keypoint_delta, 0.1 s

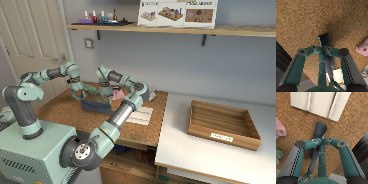R -198 562 880, 4 99 13, -47 14 -87, 2, tips 0 -10 144, 8 4 143, -7 4 143. L -401 561 939, 4 99 13, 3 -13 99, 2, tips 0 10 144, 7 -4 143, -8 -4 143. Base. Camera 666, 0 47 88, 100 -1 0

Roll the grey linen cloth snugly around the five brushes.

R505502515497501493501500501t500509495i488494493m511494493 L504502515498501492499499501t500490495i488507493m513506492 B500500500
